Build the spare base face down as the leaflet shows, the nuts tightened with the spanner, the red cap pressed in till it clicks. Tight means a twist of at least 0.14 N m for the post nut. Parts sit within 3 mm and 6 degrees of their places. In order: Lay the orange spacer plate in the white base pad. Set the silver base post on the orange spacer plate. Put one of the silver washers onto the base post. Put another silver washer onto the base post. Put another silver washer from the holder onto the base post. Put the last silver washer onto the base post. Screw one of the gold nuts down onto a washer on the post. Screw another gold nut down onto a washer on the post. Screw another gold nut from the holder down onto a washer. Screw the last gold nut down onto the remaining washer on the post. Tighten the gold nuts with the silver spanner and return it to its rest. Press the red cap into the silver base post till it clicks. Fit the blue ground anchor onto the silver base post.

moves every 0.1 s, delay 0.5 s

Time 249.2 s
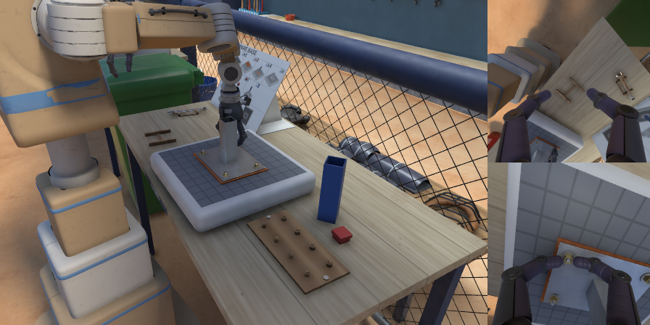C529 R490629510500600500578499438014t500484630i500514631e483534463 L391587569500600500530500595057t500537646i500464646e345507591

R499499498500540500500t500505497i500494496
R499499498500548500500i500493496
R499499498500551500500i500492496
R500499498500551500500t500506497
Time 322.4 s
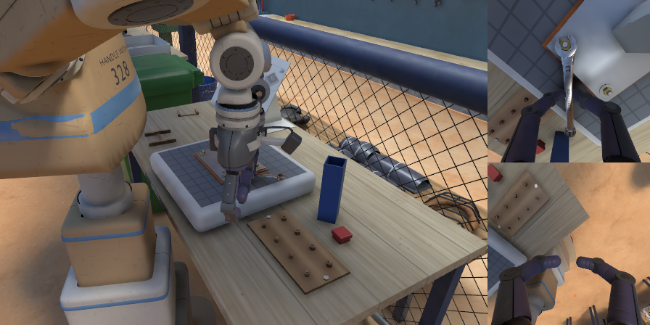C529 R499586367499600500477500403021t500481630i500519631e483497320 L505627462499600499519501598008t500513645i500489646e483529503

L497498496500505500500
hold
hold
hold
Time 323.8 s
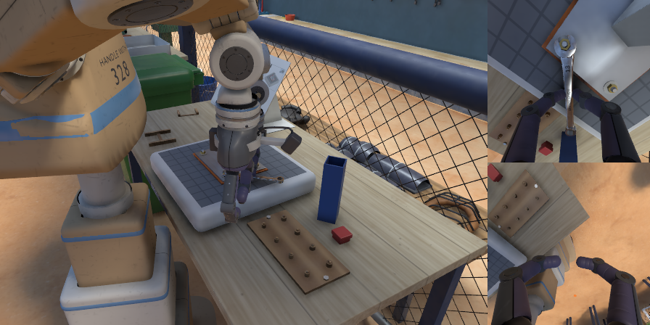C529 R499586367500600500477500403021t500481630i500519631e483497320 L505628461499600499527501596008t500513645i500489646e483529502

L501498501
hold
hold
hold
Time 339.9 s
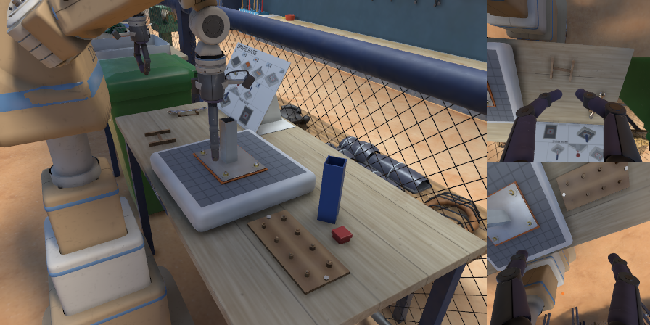C529 R486587430501600500512500401126t500426646i500573647e485498381 L412585565500600500443500582021t500519646i500482646e370496593

R544530491503494488500t500505500i500488500e502528490
R543529491503494489500t500506500i500488500e501533489
R544530491503494489500t500507500i500488500
R545530491503493489500t500508500i500488500
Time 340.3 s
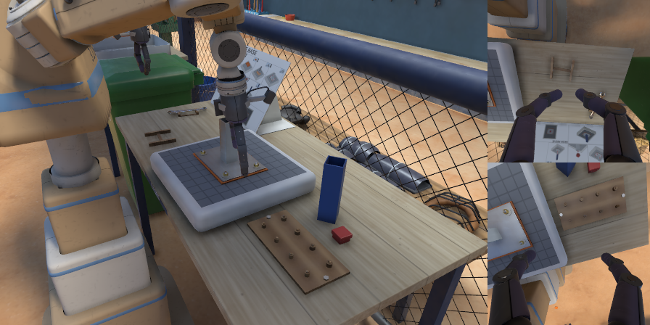C529 R501597428510599502519500402104t500439646i500560647e487504379 L412585565500600500443500582021t500519646i500482646e370496593

R545530491504493489500t500508500i500495500
R545529491504494489500t500508500i500495500
R545529491504494489500t500508500
R541527493504494489500t500508500
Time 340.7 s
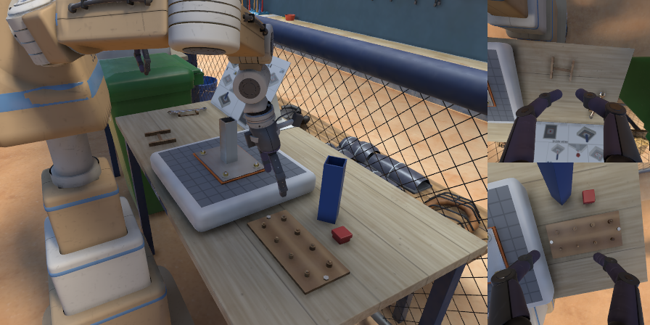C529 R520610425524597507527500404083t500447646i500546647e488516375 L412585565500600500443500582021t500519646i500482646e370496593

R532521494504495491500t500500499i500495500
R522514496503496494500t500503499i500490498
R511506499502497496500t500502500i500498500
Ri500503500
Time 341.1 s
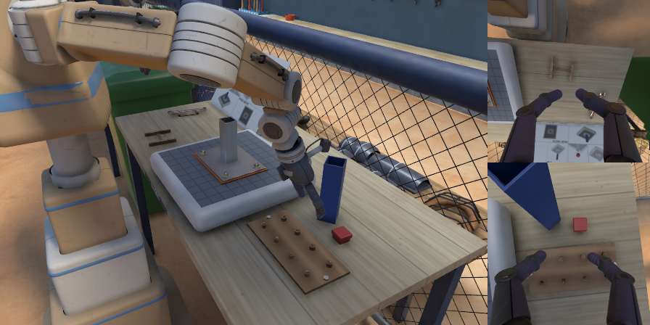C529 R544626421538591515537500407063t500458646i500537647e489528375 L412585565500600500443500582021t500519646i500482646e370496593

R499498501
hold
hold
hold
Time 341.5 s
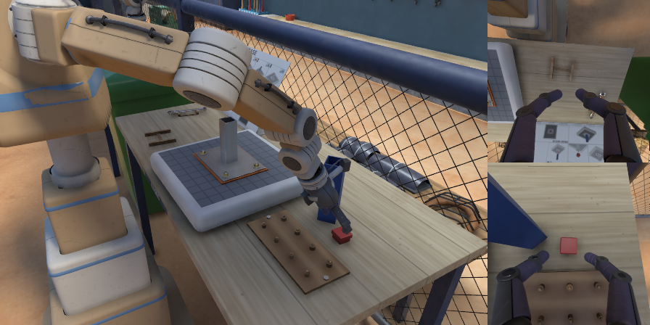C529 R554633419544587521543500410053t500461645i500531646e489534378 L412585565500600500443500582021t500519646i500482646e370496593

hold
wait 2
R503506502500501500500
R506514504
R506517504
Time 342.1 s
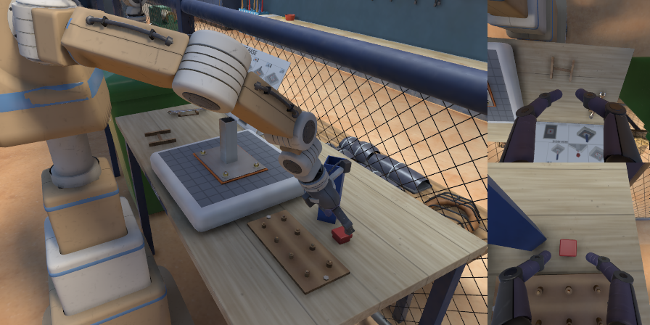C529 R555633419545586522543500410056t500463646i500536646e489535378 L412585565500600500443500582021t500519646i500482646e370496593

R505516503500500500500
R504514502
R503512502
R502506501
hold
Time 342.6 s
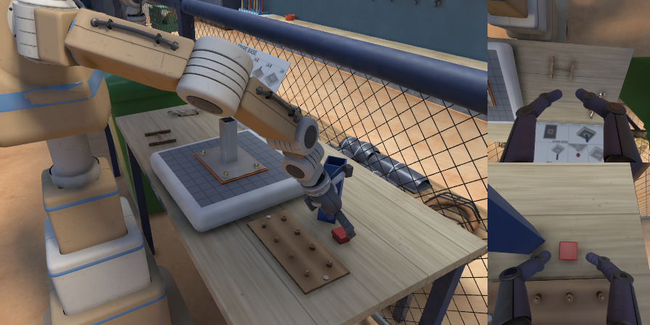C529 R557637420545587521543500410056t500463646i500536646e490537381 L412585565500600500443500582021t500519646i500482646e370496593

hold
Rt500506500i500494500
Rt500512500i500488500
Rt500512500i500488500
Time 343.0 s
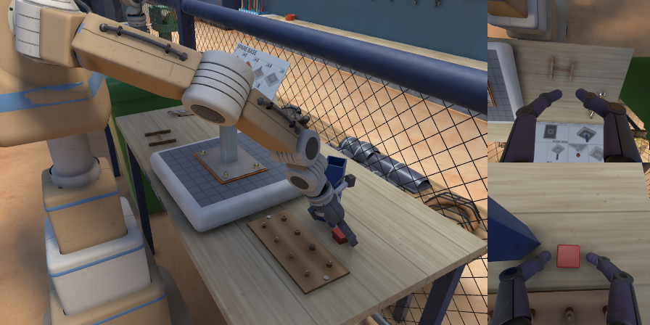C529 R559644422545587522543500410056t500463646i500536646e490543387 L412585565500600500443500582021t500519646i500482646e370496593

Rt500512500i500488500
Rt500503499i500496499
Rt500512496i500481494
Rt500522490i500467484
Rt500528487i500460479
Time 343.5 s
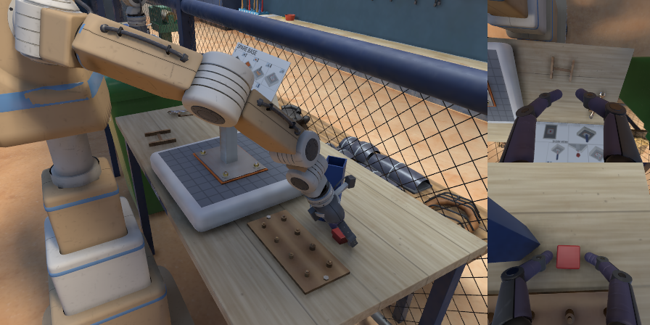C529 R559644421545587521543500410041t500471646i500529647e490544387 L412585565500600500443500582021t500519646i500482646e370496593

hold
Rt500528487i500460479
Rt500528488
hold
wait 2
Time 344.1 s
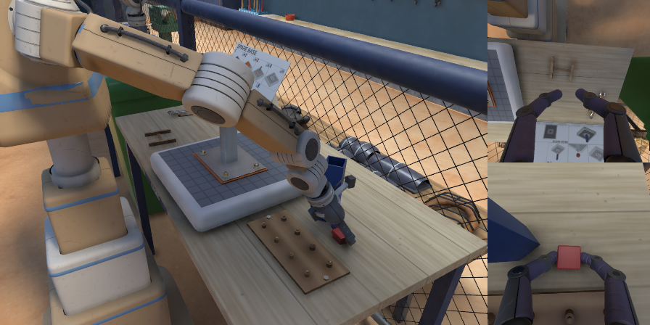C529 R559644421545587521543500409030t500477645i500524646e490544387 L412585565500600500443500582021t500519646i500482646e370496593

hold
R498497501
hold
R499498500
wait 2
R498487500
R497475500
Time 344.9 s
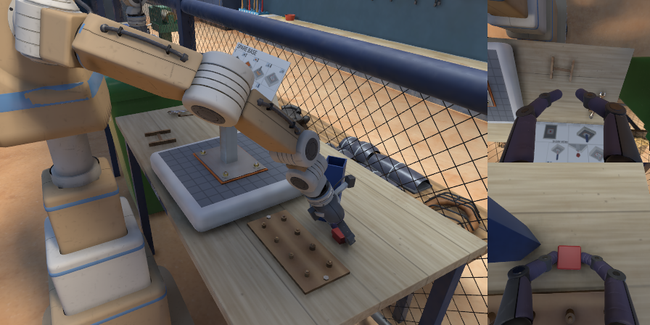C529 R559644422545587521543500410030t500477645i500524646e490544387 L412585565500600500443500582021t500519646i500482646e370496593

R494470501
R487471503
R474473507500499500500
R463476511
R458477515500499501500
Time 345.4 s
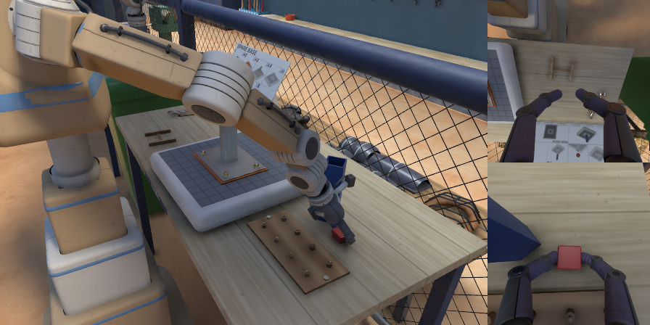C529 R559642422545587521543500409030t500477645i500524646e491543386 L412585565500600500443500582021t500519646i500482646e370496593

R459478519500498501500
R463478524e501488500
R467477529500499500500e506486510
R471477534500499500500
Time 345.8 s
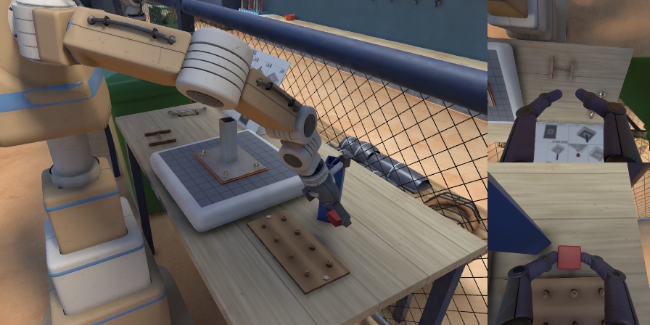C529 R551629424545586522543500410030t500477645i500524646e489531375 L412585565500600500443500582021t500519646i500482646e370496593

R475477536
R476476538500498501500
R477475539
R477476539
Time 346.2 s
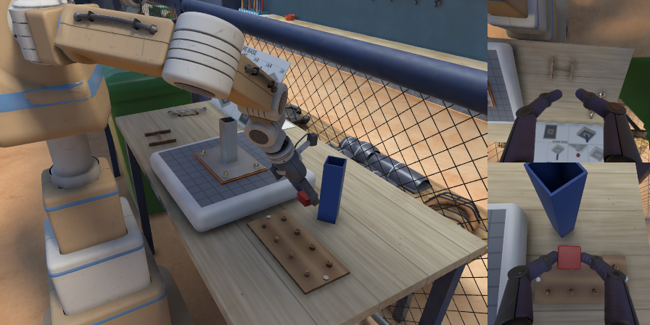C529 R534620433545586523545500411030t500477645i500524646e488526374 L412585565500600500443500582021t500519646i500482646e370496593

R477477538499499500500e507482545
R477477538e504482546
R478476538500499500500e500481545
R477476539
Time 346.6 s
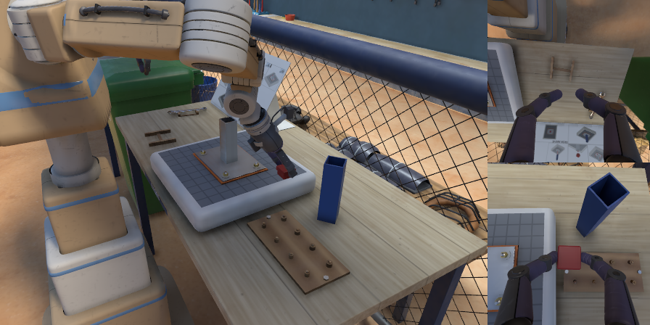C529 R523610448544586524547500412030t500477645i500524646e493520386 L412585565500600500443500582021t500519646i500482646e371496593

R477477537500499500500
R477476538500498500500
R478478536e487481539
R479480534500499500500e483478538
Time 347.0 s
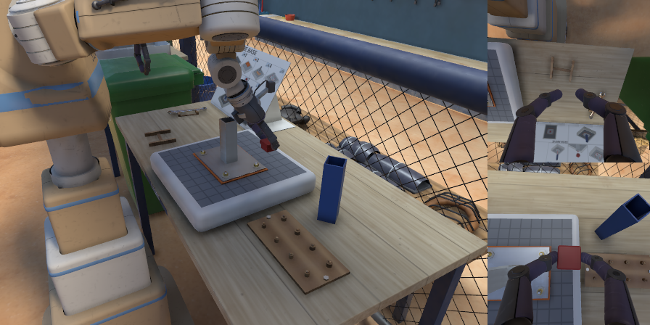C529 R515602463544587524548500412030t500477645i500524646e494515400 L412585565500600500443500582021t500519646i500482646e370496593

R481486531500499500500e484485533
R488499519
R494510508
R498509501
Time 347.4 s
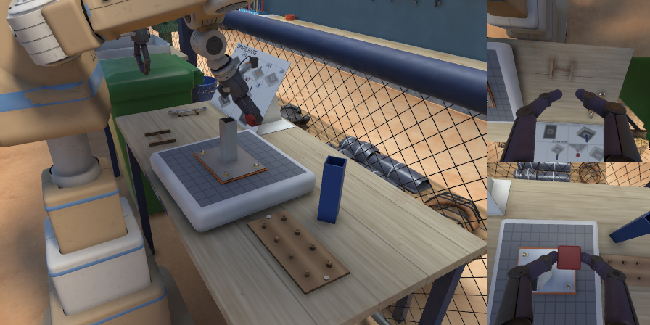C529 R504590482544587525550500413030t500477645i500524646e490504423 L412585565500600500443500582021t500519646i500482646e370496593

hold
hold
hold
hold
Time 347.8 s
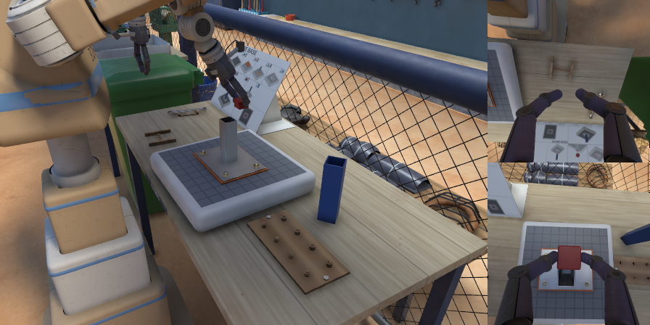C529 R497588493543587525551499414030t500477645i500524646e485502433 L411585565500600500443500582021t500519646i500482646e370496593

R500499498
R501499497
hold
R499499498
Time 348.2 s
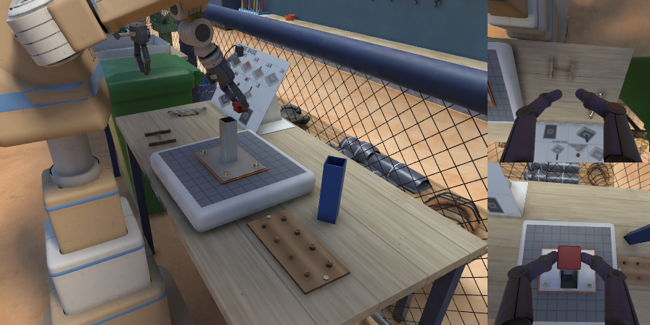C529 R497589493543587525551500414030t500477645i500524646e485503434 L412585565500600500443500582021t500519646i500482646e370496593

hold
hold
hold
hold
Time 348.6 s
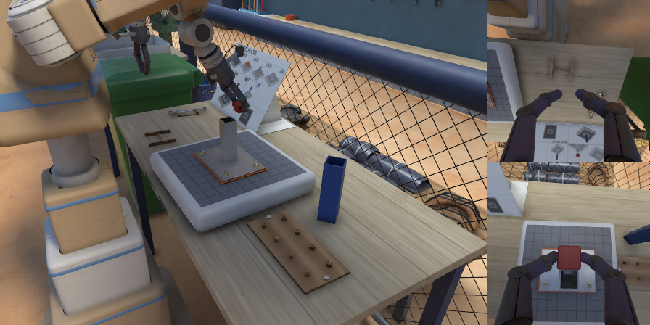C529 R497589493543587525551500414030t500477645i500524646e485503434 L412585565500600500443500582021t500519646i500482646e370496593

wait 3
R490500493
R481501487501499500500
R478502486e498494501
R482503487e494490505
R489506492e496496506
R495508496
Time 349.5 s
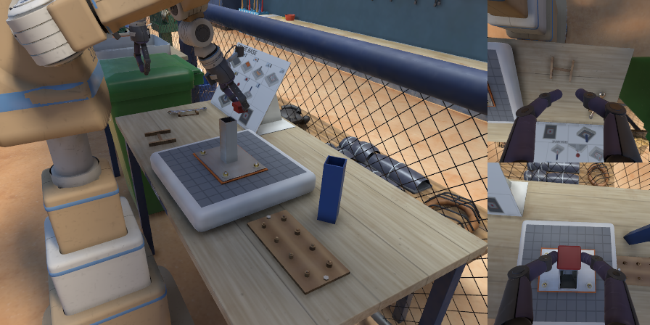C529 R497590493543587525551500414030t500477645i500524646e485503434 L412585565500600500443500582021t500519646i500482646e370496593

R499507498500500501500
R500505498
hold
hold
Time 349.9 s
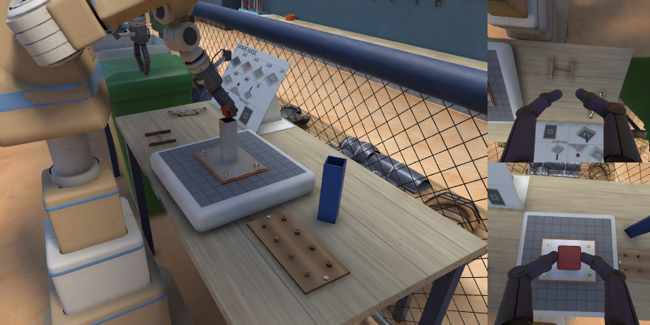C529 R489591488543586526552500414030t500477645i500524646e484500435 L411585565500600500443500582021t500519646i500482646e370496593

hold
R499499499
R499500499
R499502499
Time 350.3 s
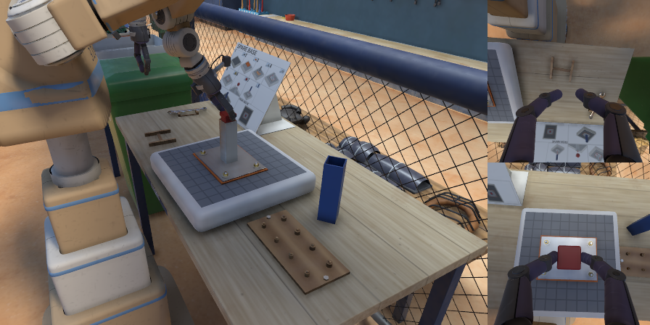C529 R488595487542587526552501414030t500477645i500524646e484502436 L412585565500600500443500582021t500519646i500482646e370496593

R499504499
R499504499
R499504498500500499500
R499505498
R499507498
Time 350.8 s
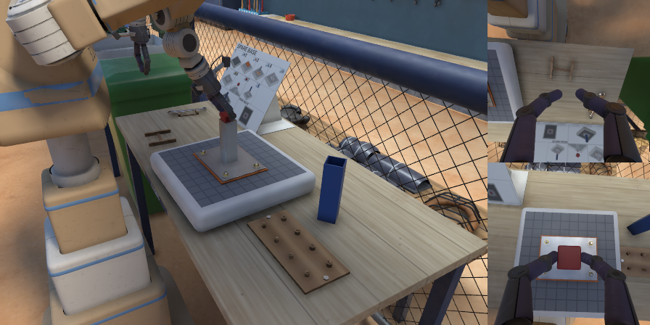C529 R488595488542587526552501414030t500477645i500524646e484502436 L412585565500600500443500582021t500519646i500482646e370496593

R499508498
hold
R499507498499500501500
hold
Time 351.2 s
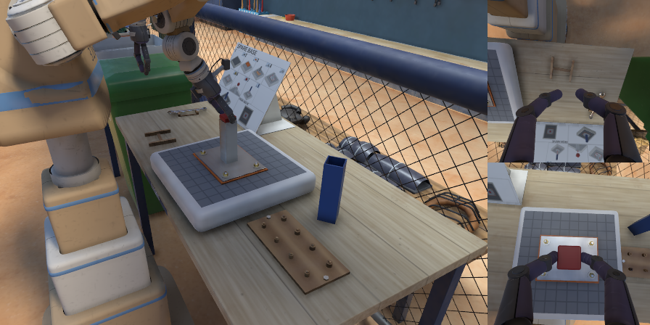C529 R488597488543586526552500414030t500477645i500524646e484504437 L411585565500600500443500582021t500519646i500482646e370496593

hold
hold
R499508498
R499509498
hold
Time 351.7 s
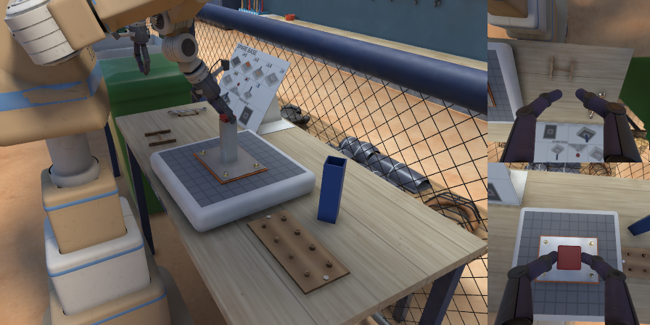C529 R488597488544586526552500414030t500477645i500524645e484504437 L411585565500600500443500582021t500519646i500482646e371496593

R499510498
R499511498
R499511498
hold
R498512498
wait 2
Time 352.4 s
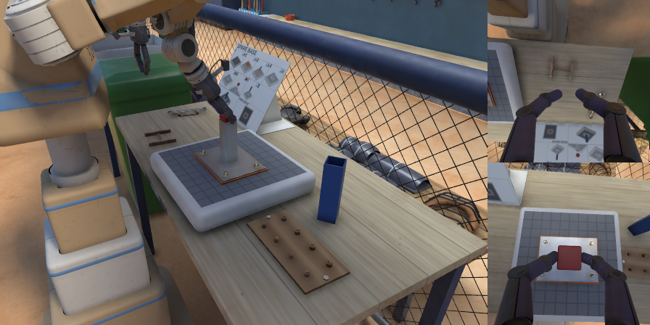C529 R488597488544586526552500414030t500478645i500524645e484504437 L411585565500600500443500582021t500519646i500482646e371496593

hold
R499506498
R499502498
R499499498
R499496498
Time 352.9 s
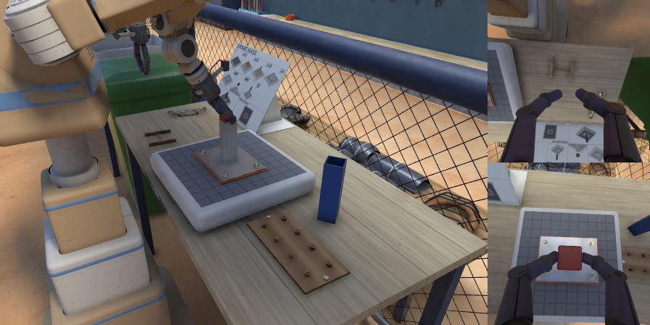C529 R488597488544586526552500414030t500478644i500524645e484505438 L411585565500600500443500582021t500519646i500482646e371496593

hold
hold
hold
hold
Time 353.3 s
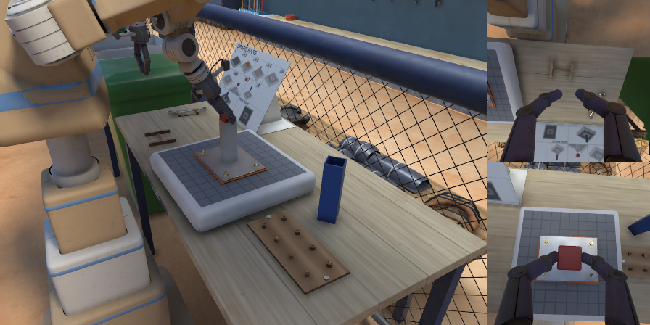C529 R488597488543586526552500414030t500478645i500524645e484504437 L412585565500600500443500582021t500519646i500482646e371496593

R499499498
hold
hold
hold
Rt500524490i500465485
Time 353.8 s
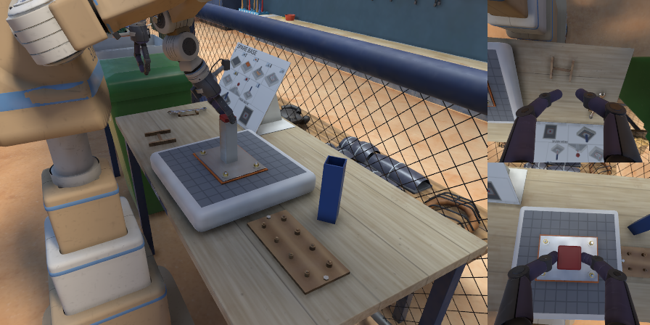C529 R488597488543586526552500414030t500477645i500524645e484504437 L412585565500600500443500582021t500519646i500482646e370496593

Rt500510497i500484496
Rt500499500i500501500
Rt500497500i500502500
Rt500496500i500504500
Rt500492500i500507500
Rt500492500i500507500
Rt500495501i500504501
R499498499
R496488497
R493477495t500496500i500504500
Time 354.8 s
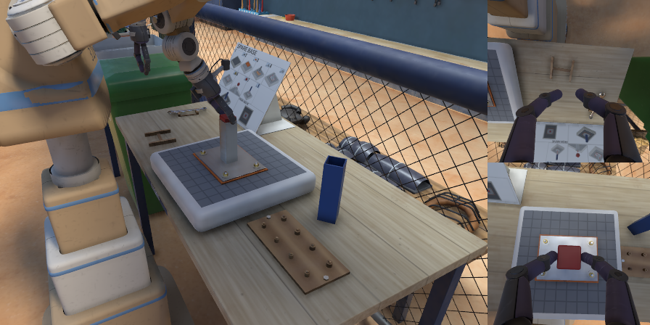C529 R488597488543586526552500414038t500473645i500527646e484504437 L412585565500600500443500582021t500519646i500482646e370496593

R498474490500503500500t500490500i500511500
R508478484500507501500i500510500e496476486
R525490477499513502500e501484481
R541502472499518503500e510501476
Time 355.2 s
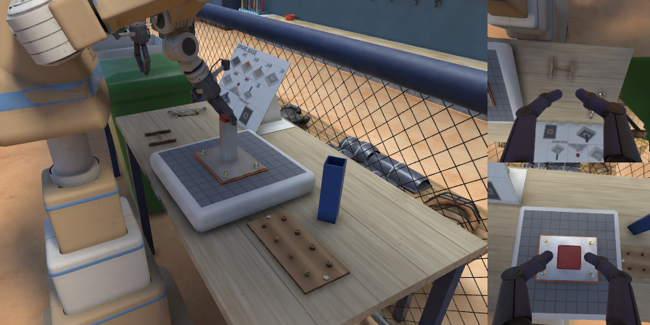C529 R488597488543587526552500414050t500467646i500533647e484504437 L412585565500600500443500582021t500519646i500482646e370496593

R549508469499521503500
R550509467499521503500t500499500
R550509467499521503500
R550509467500522502500
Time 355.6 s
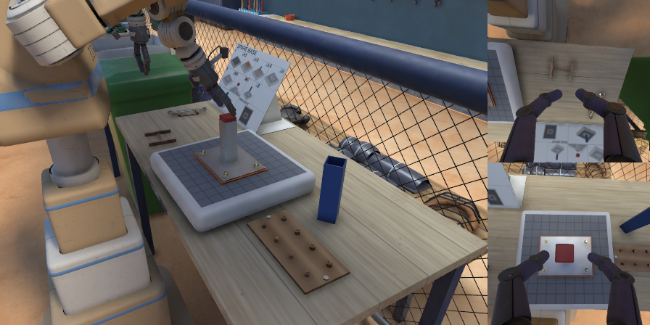C529 R490587483544587523545500411067t500458646i500541647e483494431 L411585565500600500443500582021t500519646i500482646e370496593

R550509467500522502500
R550509467500521503500
R549509469500521503500
R548508469501521502500
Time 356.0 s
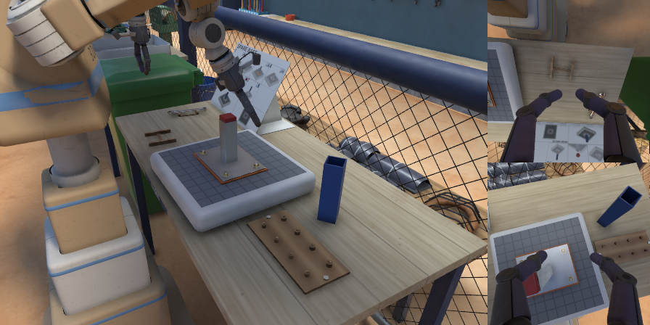C529 R508590471544589509520500402069t500457646i500543647e487497422 L412585565500600500443500582021t500519646i500482646e370496593

R539506475501517501500
R530504481500512500500
R517502489500507499500
hold
